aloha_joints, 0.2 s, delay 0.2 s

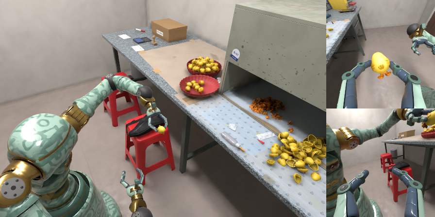R joints 57 17 -29 92 125 -89 36, 390 28 786, -53 85 0, 84 53 -12, 38, tips 0 -25 97, 0 24 97. L joints -31 97 60 119 122 -37 59, 458 196 861, 58 -69 -43, -79 -60 -10, 25, tips 0 18 96, 0 -18 96. Torso joints 106. Camera 610 -350 1411, -19 76 -62, 97 24 -1
[-0.548, 1.686, 1.051, 2.076, 2.137, -0.648, 1.024, 0.29, 0.000, 0.018, 0.096, 0.000, -0.018, 0.096, 0.993, 0.290, -0.514, 1.608, 2.182, -1.547, 0.629, 0.45, 0.000, -0.025, 0.097, 0.000, 0.024, 0.097, 0.106]

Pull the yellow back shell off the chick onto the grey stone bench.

[-0.547, 1.650, 1.088, 2.182, 2.407, -0.750, 0.718, 0.12, 0.000, 0.008, 0.093, 0.000, -0.003, 0.091, 1.223, 0.023, -0.583, 1.206, 2.318, -1.704, 0.655, 0.45, 0.000, -0.024, 0.097, 0.000, 0.024, 0.097, 0.106]
